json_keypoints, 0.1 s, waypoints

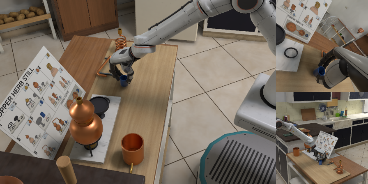R 721 218 820, -1 -11 -99, 100 -1 -1, 33, tips 22 39 177, 33 93 178, 9 93 178, -14 57 86, -30 57 77. Camera 59 1012 1788, 41 -56 -72, -82 -56 -3
{"arm": {"points": [722.3, 231.2, 939.6, 694.9, 218.4, 820.6, 747.6, 217.8, 820.2], "thumb": [21.7, 39.1, 176.6], "index": [33.5, 92.9, 178.0], "middle": [8.9, 93.3, 177.6], "ring": [-14.0, 57.0, 85.8], "little": [-29.9, 57.1, 77.2]}}

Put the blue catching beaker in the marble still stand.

{"arm": {"points": [722.0, 318.4, 982.6, 705.7, 300.6, 863.4, 742.9, 309.6, 863.2], "thumb": [22.5, 48.7, 174.7], "index": [32.7, 88.1, 176.9], "middle": [8.8, 89.0, 176.5], "ring": [-14.6, 60.2, 79.2], "little": [-30.6, 59.6, 72.5]}}
